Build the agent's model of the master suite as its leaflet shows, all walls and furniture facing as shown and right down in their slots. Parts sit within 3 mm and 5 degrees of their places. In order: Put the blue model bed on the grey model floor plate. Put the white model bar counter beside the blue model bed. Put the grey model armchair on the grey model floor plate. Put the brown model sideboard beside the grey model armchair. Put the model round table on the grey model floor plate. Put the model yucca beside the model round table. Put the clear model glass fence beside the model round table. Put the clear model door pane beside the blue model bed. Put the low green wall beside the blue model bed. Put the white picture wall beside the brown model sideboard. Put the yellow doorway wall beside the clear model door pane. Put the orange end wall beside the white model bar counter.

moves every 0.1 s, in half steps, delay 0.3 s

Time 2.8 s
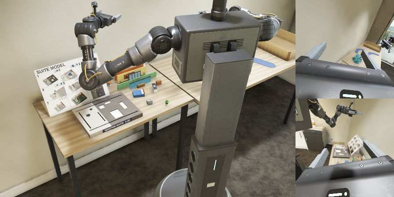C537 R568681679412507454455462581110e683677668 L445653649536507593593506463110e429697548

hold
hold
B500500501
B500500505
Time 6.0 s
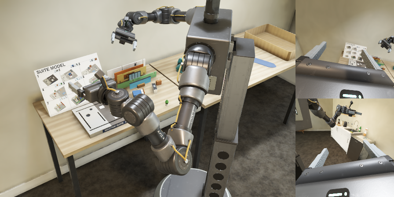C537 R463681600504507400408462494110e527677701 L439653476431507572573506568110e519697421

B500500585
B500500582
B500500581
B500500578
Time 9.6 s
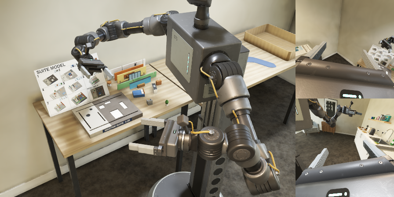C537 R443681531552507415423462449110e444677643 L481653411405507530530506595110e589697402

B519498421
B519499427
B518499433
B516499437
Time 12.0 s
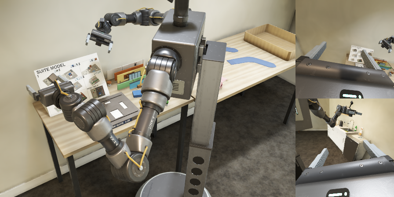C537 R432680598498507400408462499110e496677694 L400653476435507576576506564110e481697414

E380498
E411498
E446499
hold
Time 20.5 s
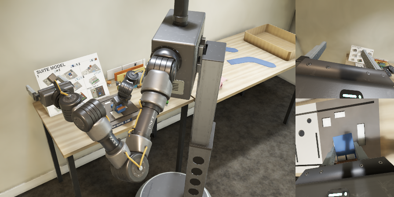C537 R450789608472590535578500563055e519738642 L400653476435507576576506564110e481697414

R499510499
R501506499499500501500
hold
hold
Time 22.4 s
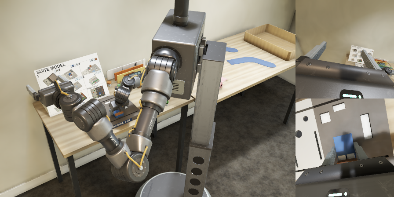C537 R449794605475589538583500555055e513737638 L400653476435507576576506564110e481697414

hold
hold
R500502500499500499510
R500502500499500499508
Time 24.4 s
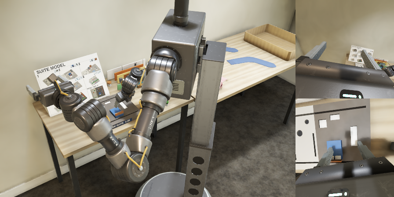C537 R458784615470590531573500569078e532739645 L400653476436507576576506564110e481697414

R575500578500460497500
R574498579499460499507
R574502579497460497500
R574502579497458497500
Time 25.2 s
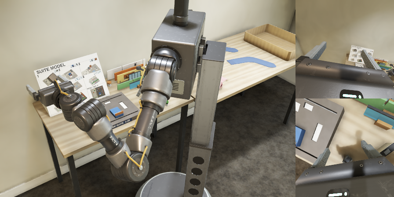C537 R487784647462592511528500596099e566711686 L400653476436507576576506564110e481697414

R574504579499472499500
R565508571500474500500
R551514557500476500500
R535518541501480499500
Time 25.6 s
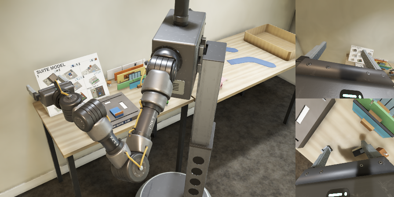C537 R503783663462592501503500600099e574686699 L400653476436507576576506564110e481697414

R517520525500486497500
R506520511500492497500
R499516504500496500500
R497510500
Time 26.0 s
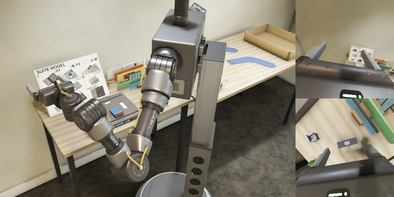C537 R513786675463593495486500599099e574673703 L400653476435507576576506564110e481697414

hold
hold
R500500500
hold
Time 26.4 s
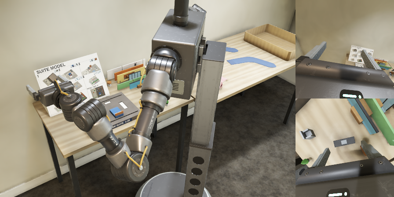C537 R513789677463593493482500598099e574675703 L400653476435507576576506564110e481697414

hold
R493516499
R486530497
R482542496
R483542497
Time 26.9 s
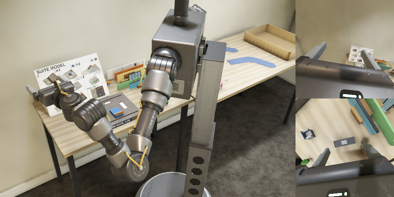C537 R513789677463593493482500598099e574676703 L400653476435507576576506564110e481697414

R486534497
R490524499
R494514500
R497510500
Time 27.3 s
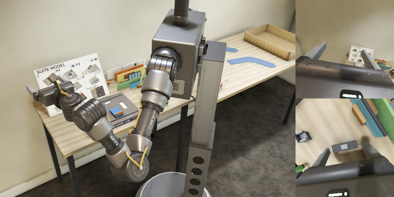C537 R510797676463593493482500598099e575685699 L400653476435507576576506564110e481697414

hold
hold
hold
R500500500500500500460
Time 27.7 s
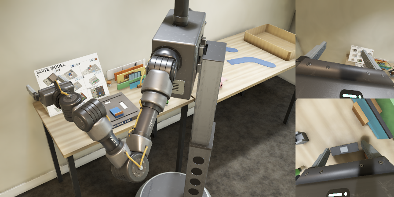C537 R509800676463593493482500598099e575689697 L400653476435507576576506564110e481697414

R500500500500500500460
R500500500500500500460
R500500500500500500460
R500500500500500500460
R500500500500500500490
R500500500500500500490
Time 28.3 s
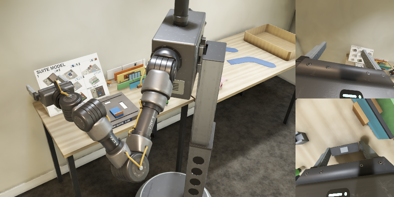C537 R509800676463593493482500598082e575689697 L400653476435507576576506564110e481697414

R500500500500500500490
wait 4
R496484496500498500500
R487468487500496500500
R467460470500490500500
R448464451500486500500
R431472434500486500500
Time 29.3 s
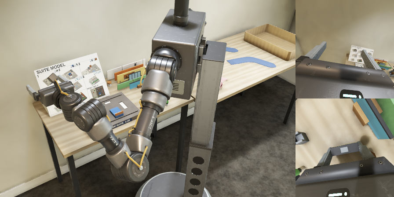C537 R508799676463593493482500598076e575689697 L400653476435507576576506564110e481697414

R422480425500486500500
R417488419500484500500
R417490419500480500500
R417492419499478499500
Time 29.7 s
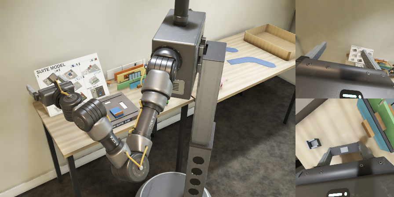C537 R500792667464593491474500597076e571690698 L400653476435507576576506564110e481697414

R418492421499480499500
R417492419500480500500
R418492421500482500500
R422494428500486500500
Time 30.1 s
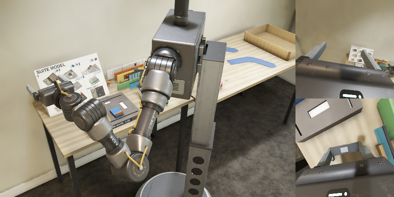C537 R484790651465593486462500593076e559704693 L400653476435507576576506564110e481697414

R429496432500488500500
R442500445500490500500
R456502456500490500500
R472506472500492500500
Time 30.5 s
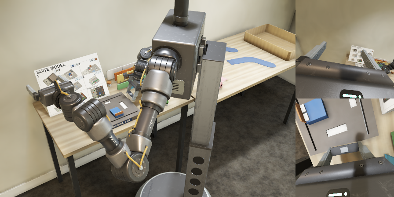C537 R468789636467593482451500587076e542715685 L400653476435507576576506564110e481697414

R482506482500494500500
R493508493
R497506497
hold
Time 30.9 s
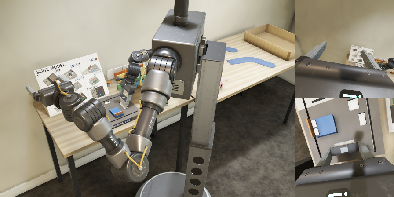C537 R458789626469593480446500584076e530720678 L400653476435507576576506564110e481697414

R500502500
hold
hold
hold
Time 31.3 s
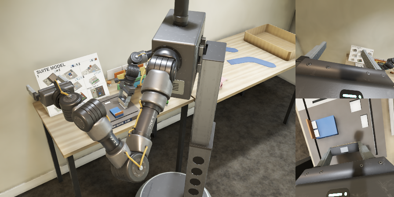C537 R457791625469593480445500583076e529721677 L400653476435507576576506564110e481697414

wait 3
R503502500
R503504500
R501506499
R500506500
R500508500
R500508500
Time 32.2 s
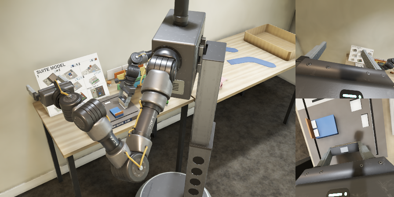C537 R457791625469593480445500583076e530721677 L400653476435507576576506564110e481697414

R501508499e507508493
R501508499
R500510500
R499504501
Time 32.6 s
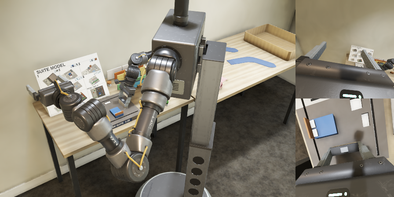C537 R457793625469593480445500583076e530722677 L400653476435507576576506564110e481697414

hold
hold
R500502500500500500510
R500502500500500500508
hold
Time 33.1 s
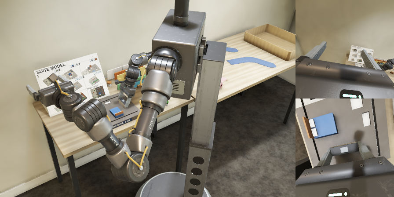C537 R457794625469593479445500583076e531722676 L400653476435507576576506564110e481697414

hold
R500500500
hold
hold
R500482500
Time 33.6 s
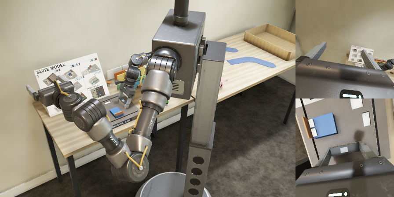C537 R457794625469593479445500583084e531723676 L400653476435507576576506564110e481697414

R501462501
R507438504500502500500
R521430507501504496494
R554442517503508494500
R585468528504510493488
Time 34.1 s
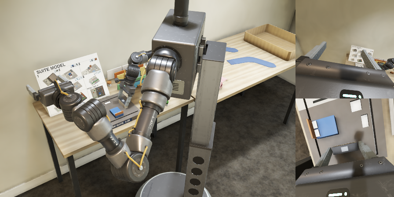C537 R458789625469593479445500583084e530722677 L400653476435507576576506564110e481697414

R607492534504512493500
R612500535504514490494
R612506532504514490500
R606510532503512492495
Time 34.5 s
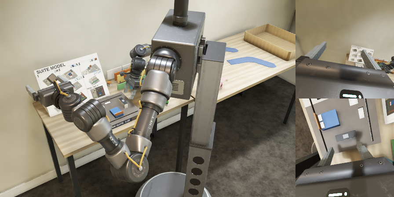C537 R469780629471594483449500586072e533716683 L400653476436507576576506564110e481697414

R599516531504512493500
R589522527504510493494
R568530520503510494500
R545536514503508494500
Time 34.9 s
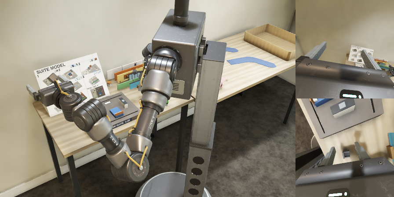C537 R491781636475596488458500591061e549710690 L400653476436507576576506564110e481697414

R521532507
R506526500
R499518499
R499510499
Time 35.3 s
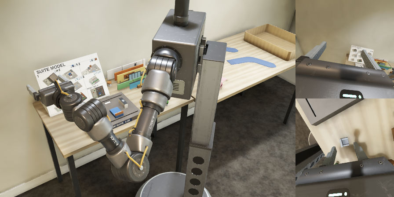C537 R503787640478597492463500593055e562705692 L400653476435507576576506564110e481697414

R500504500
hold
hold
hold
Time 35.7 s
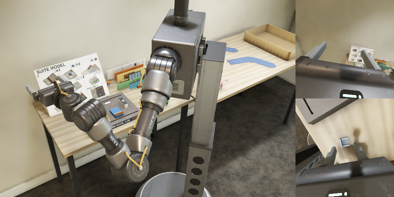C537 R503790640478597492463500593055e563706690 L400653476435507576576506564110e481697414

R496514499
R493530496
R492540494
R493538496
R493532499500498500500
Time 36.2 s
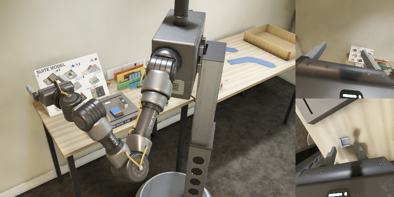C537 R503791640478597492463499593055e563707690 L400653476435507576576506564110e481697414

R496522499
R497514500
R497508500
hold
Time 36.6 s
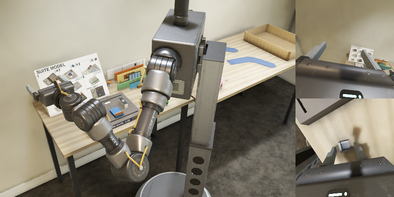C537 R501798639479597492463500593055e564711686 L400653476435507576576506564110e481697414

hold
R500500500
R500500500500500500460
R500500500500500500460
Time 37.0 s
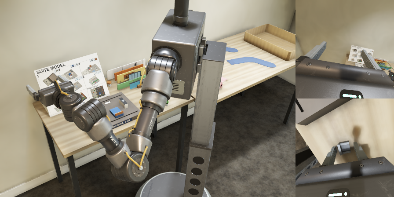C537 R500800639479597492462500593055e563712685 L400653476435507576576506564110e481697414

R500500500500500500460
R500500500500500500460
R500500500500500500464
hold
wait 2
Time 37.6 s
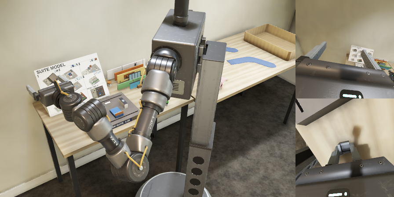C537 R500800639479597492462500593032e563712685 L400653476435507576576506564110e481697414

R496482501500504500500e501498501
R490466504500510500500
R476456510500526500500
R458458517500544500500
R441466523500558500500
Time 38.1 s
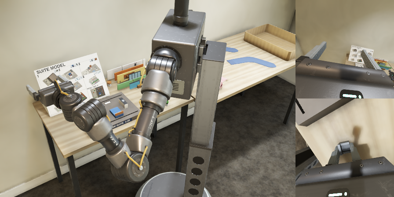C537 R500798639478597492464500593031e564712685 L400653476435507576576506564110e481697414

R431476527499562499500
R422484530499562499500
R419488530500560500500e407522486
R425492527501562499500e397506496
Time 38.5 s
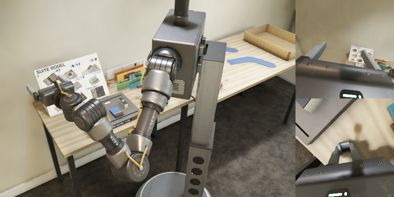C537 R491791642477597499494500600031e558713686 L400653476435507576576506564110e481697414

R432496525501562499500e391490504
R439496521501562499500e394480504
R443498514500562500500e394478499
R445496507500564500500e393474494
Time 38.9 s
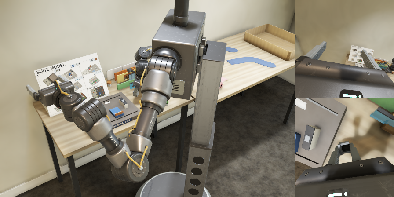C537 R476789647478597508535500594031e541717683 L400653476435507576576506564110e481697414

R448496504500564500500e394472487
R449496500500564500500e395466483
R451496496500562500500e397460479
R452496492500562500500e398456475
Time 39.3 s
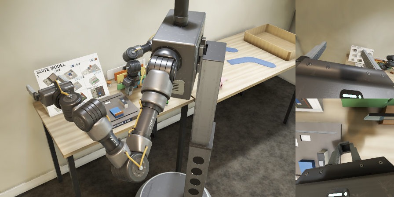C537 R465788650483597516570500571031e520713683 L400653476435507576576506564110e481697414

R453494487500562500500e404458469
R453496482500564500500e408462462
R453496476499564499500e412464455
R453496470499564499500e418462449
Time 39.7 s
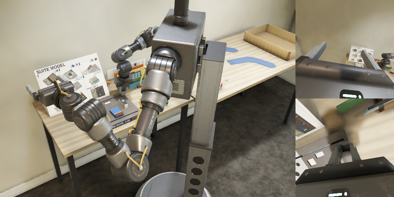C537 R455788649491597522593500536031e500705679 L400653476435507576576506564110e481697414

R455494466500562500500e422460445
R455496460500560500500e428464439
R453496453500560500500e429466432
R446496443500560500500e429468418
